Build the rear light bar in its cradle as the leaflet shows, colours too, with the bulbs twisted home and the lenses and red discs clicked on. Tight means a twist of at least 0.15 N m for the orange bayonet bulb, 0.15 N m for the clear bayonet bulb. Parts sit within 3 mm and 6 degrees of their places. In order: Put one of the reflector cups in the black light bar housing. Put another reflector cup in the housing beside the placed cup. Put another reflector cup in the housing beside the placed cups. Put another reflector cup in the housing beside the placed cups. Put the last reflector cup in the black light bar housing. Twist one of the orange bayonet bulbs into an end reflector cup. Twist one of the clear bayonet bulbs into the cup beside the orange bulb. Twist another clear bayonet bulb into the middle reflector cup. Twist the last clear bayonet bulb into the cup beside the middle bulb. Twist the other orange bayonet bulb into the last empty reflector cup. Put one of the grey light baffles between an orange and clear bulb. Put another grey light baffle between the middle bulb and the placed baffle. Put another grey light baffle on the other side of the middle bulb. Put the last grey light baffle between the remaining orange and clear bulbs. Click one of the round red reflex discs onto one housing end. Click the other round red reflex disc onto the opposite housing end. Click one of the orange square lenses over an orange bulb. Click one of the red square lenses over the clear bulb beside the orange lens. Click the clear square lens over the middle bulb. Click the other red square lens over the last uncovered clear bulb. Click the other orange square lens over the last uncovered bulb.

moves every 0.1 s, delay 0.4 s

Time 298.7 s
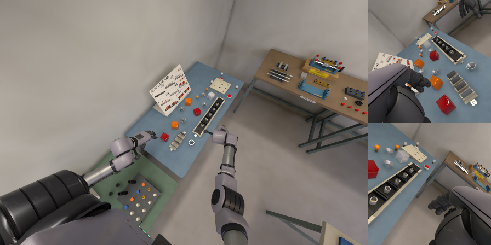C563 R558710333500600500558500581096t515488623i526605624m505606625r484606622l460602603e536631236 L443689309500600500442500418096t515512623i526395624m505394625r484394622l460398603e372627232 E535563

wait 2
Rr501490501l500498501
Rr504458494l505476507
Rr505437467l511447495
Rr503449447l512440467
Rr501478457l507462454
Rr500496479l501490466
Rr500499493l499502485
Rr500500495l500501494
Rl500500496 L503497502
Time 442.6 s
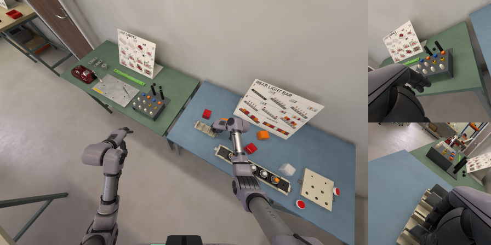C566 R554707328500600500413500550002t515539625i521556625m505555626r489540566l473537560e563644241 L420663295500600500501500400096t515512623i526395624m505394625r484394622l460398603e421648197 E500566

Rt505534483i499485493m500483491r500500497
R500499500t505532483r500500497l500500497
R500492500t505531484m500483490r500500497l500500498
R500483500r500500497l500500498
R501472500i499484493r500500497l500500498
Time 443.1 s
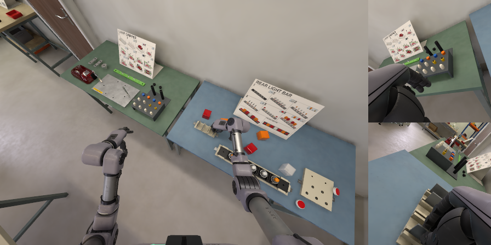C566 R554707328500600500413500550000t514541624i521554625m505554626r489540564l473538558e563644241 L420663295500600500501500400096t515512623i526395624m505394625r484394622l460398603e421648197 E500566

R501465500
R500469500r500501497l500501498
R500478501
R500488501
R500496500r500501499l500501498
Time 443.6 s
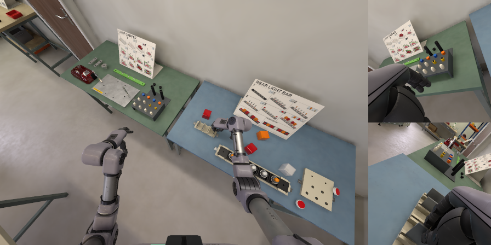C566 R554700328500600500413499550000t515542624i521554625m505554626r489541560l473537555e563644240 L420663295500600500501500400096t515512623i526395624m505394625r484394622l460398603e421648197 E500566

hold
hold
B500500499
Rr500501499l500501500 B496498490
B488496473
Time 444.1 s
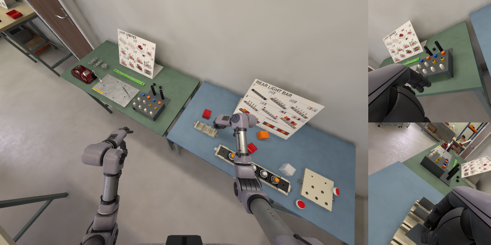C566 R554690328500600500413500550000t515542624i521554625m505554626r488542557l473538552e564644239 L420663295500600500501500400096t515512623i526395624m505394625r484394622l460398603e421648197 E500566

B481493456
B476491443
B474490438
B474491441
B478493451
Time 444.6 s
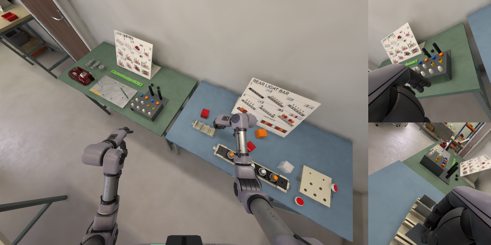C566 R558692327499600500415499553000t515542624i521554625m505554626r488543556l472540551e566646237 L424665299500600500498500400096t515512623i526395624m505394625r484394622l460398603e422651200 E500566

B486495468
B495498486
hold
hold
hold
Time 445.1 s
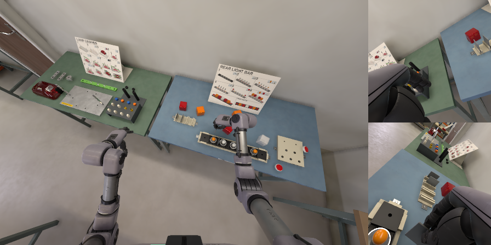C565 R561695324499600500414500552000t515542624i521554625m505553626r488543555l472540551e569648236 L426668294500600500499500400096t515512623i526395624m505394625r484394622l460398603e425653197 E500566

hold
hold
hold
R503494494500498501500
R507489486499495502500
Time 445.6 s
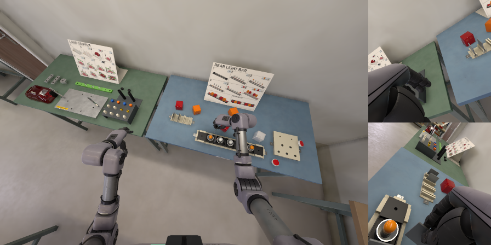C566 R552694328499600500413499550000t515542624i521554625m505553626r488543555l472540551e562648239 L418667295500600500501500400096t515512623i526395624m505394625r484394622l460398603e419652197 E500566

R516490472498490503500t506530485i499483492
R522496461497486505500
R525501454497484506500
R525506454497484506500
R520518464497487505500
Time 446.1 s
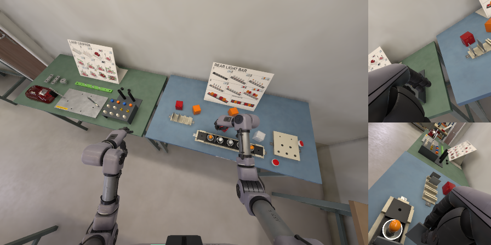C566 R554691323498600499411498546000t515542624i521554625m505553626r488543555l472540551e564648237 L418667295500600500501500400096t515512623i526395624m505394625r484394622l460398603e419652197 E500566

R514528475497491503500
R506529487498495502500
R501524495
R500514499
hold
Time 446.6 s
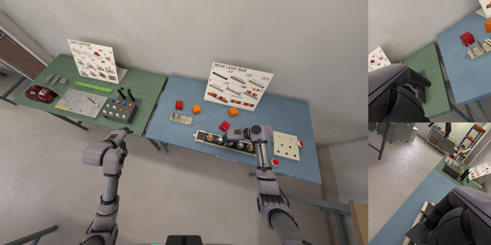C566 R565695302490599493403492522000t515542624i521554625m505553625r488543555l472540551e583647224 L418667295500600500501500400096t515512623i526395624m505394625r484394622l460398603e418652197 E500566

R501500501
hold
R500500500
hold
R499502500499499498500
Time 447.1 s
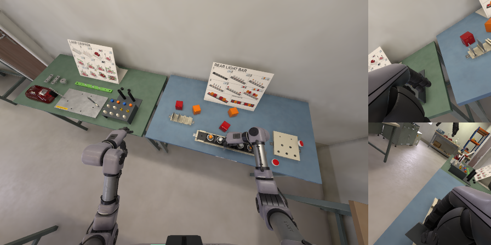C566 R566703300489599492402491519000t515542624i521554625m505553625r488543555l472540551e582647224 L418667295500600500501500400096t515512623i526395624m505394625r484394622l460398603e419652197 E500566

R498504502498498496500
R499503505498498496500
R501502506
R504502507
R504501508m500485492
R504501509
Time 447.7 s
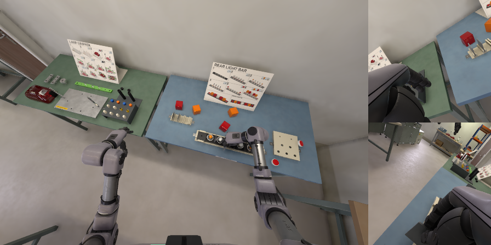C566 R566704300492599490402494518000t515542624i521554625m505553625r488543555l472540551e580648226 L418667295500600500501500400096t515512623i526395624m505394625r484394622l460398603e419652197 E500566

R504501510
R504500510
R504500510
R504500509
R504499509
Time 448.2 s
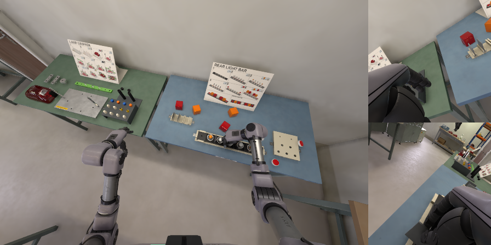C566 R567705304494599489402496517000t515542624i521554625m505553626r488543555l472540551e578647231 L418667295500600500501500400096t515512623i526395624m505394625r484394622l460398603e419652197 E500566

R504500508
R503500508501500500500
R501501505503500499500
R500502501504500498500
R498503496506500498500
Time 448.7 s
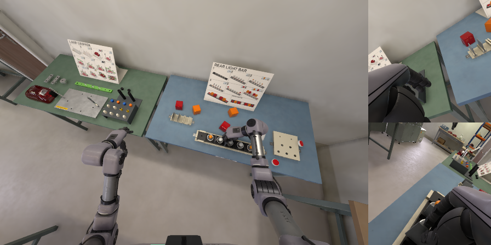C566 R569705309494599489402496517000t515542624i521554625m505553626r488543555l472540551e578644237 L418667295500600500501500400096t515512623i526395624m505394625r484394622l460398603e419652197 E500566

R497503495508500498500
hold
hold
hold
hold
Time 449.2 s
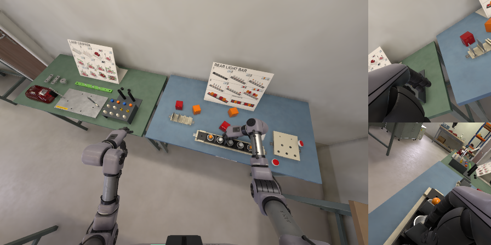C566 R569706311496600495401496517000t515542624i521554625m505553626r488543555l472540551e578645236 L418667295500600500501500400096t515512623i526395624m505394625r484394622l460398603e419652197 E500566

R500504499
R500507499
R500509499t504530485i499482491m500485491
R500508499
hold
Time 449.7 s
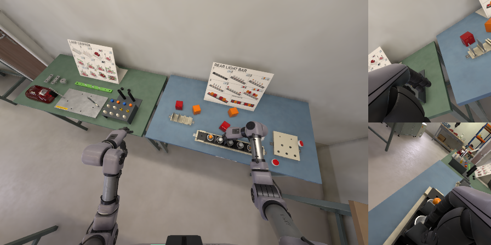C566 R569706310497600499401497516000t515542624i521554625m505553626r488543555l472540551e578646233 L418667295500600500501500400096t515512623i526395624m505394625r484394622l460398603e419652197 E500566

hold
R500501500
hold
Rt503523490i499487494m500488494
Rt501508497i500495498m500496498
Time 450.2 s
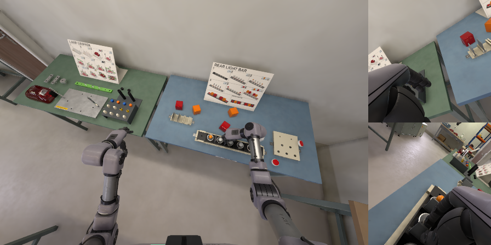C566 R569710310496600499401497516000t515542624i521554625m505553625r488543555l472540551e577646233 L418667295500600500501500400096t515512623i526395624m505394625r484394622l460398603e419652197 E500566

Rt500499500i500501500m500501500
hold
Ri500501500m500501500
Rt500500499m500501500
Rt500498500i500503500m500503500
Rt500492500i501507500m500507500r500499503l500499502
Rt500488500i501511500m500509500r500497506l500499504
Rt500488500i501511500m500514500r500497507l500499504
Rt500490500i501508500m500516500r500498506l500499505
